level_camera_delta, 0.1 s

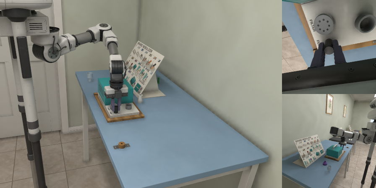R -89 596 1132, 1 100 1, 93 -1 37, 19. Base. Camera 1490, 3 41 91, 100 -7 0

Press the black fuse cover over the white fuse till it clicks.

R500509500500500500481 B500500500
